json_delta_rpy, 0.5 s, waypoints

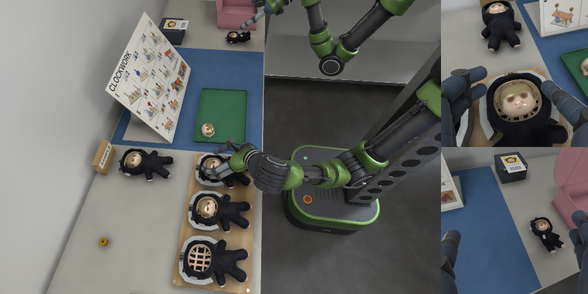R 571 -314 219, 77 -29 -57, -27 -96 13, 126, tips 0 -75 146, 12 74 147, -12 74 147. L 632 314 94, 82 -12 -56, -24 -96 -14, 64, tips 0 41 146, 12 -40 146, -12 -41 147. Camera 544 691 775, 9 -53 -84, -99 -14 -1

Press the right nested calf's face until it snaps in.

{"right": {"position": {"x": 0.1, "y": 0.2, "z": 0.0}}, "left": {"position": {"x": 4.3, "y": 39.9, "z": -3.4}, "thumb": {"thumb_x": 0.0, "thumb_y": 0.3, "thumb_z": 0.0}, "index": {"index_x": 0.0, "index_y": -0.1, "index_z": -0.1}, "middle": {"middle_x": 0.0, "middle_y": 0.2, "middle_z": 0.0}}}
